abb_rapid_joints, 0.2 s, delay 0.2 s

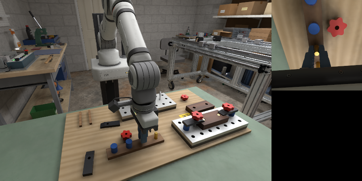R joints -1 57 71 0 53 88, 731 10 47, -1 0 -100, -100 -5 1, 11. Torso joints 576. Base. Camera 1048 -112 404, -84 26 -47, 30 95 -1
MoveAbsJ [-0.8,56.6,70.7,-0.1,53.0,88.2], vmax, fine, tool0;
g_MoveTo 10.6;
Set_torso [576.4];
Set_base [0.0,0.0,0.0];

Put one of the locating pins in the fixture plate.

MoveAbsJ [-2.0,46.3,82.3,-0.1,51.7,89.3], vmax, fine, tool0;
g_MoveTo 0.1;
Set_base [0.1,0.0,0.0];
